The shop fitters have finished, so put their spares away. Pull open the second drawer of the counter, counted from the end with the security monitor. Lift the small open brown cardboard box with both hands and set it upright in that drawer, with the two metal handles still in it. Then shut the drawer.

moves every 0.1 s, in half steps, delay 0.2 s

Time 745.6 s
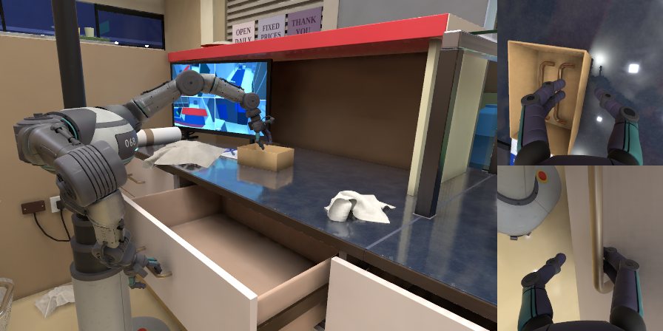C514 R440617422525582551564446555030t500478596i508520596m492519597e438535371 L517554543537593505449525418032t500522596i508479597m492479597e450499522

R496500497i500494499
Ri500495499
R498498500 L500502502t500498500i500502500m500502500
R502488502i500495499 L501512504t500495500i500506500m500506500
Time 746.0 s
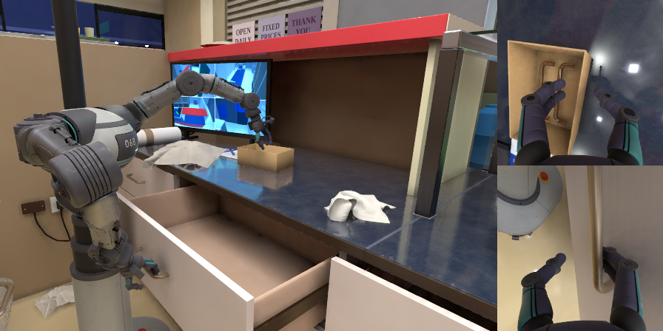C514 R440617421525582552564446555031t500478596i508520597m492521597e437535371 L517554543537593505449525418032t500522596i508479597m492479597e450500522

R506474503 L503524509502502500500t500495500
R505458495 L503532509t500495500i500506500m500506500
R503444484i500497499 L503536507t500495500i500506500m500506500
R509432469i500502500 L506532503t500495500i500506500m500506500
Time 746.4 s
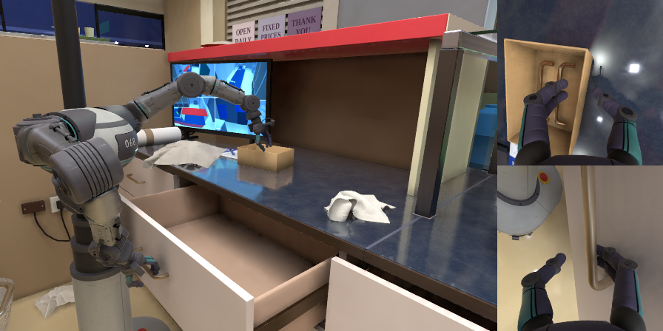C514 R441613422525582551564446555030t500478596i508518596m492521597e437530370 L517558544537593506449526418023t500518596i508483597m492483597e452502523

R517422460i500505501 L506526501t500495500i500506500m500506500
R522418463500500502500 L502516500t500495500i500506500m500506500
R528418468497500504500 Lt500495500i500506500m500506500
R531422471497500504500i500502500 Lt500495500i500506500m500506500
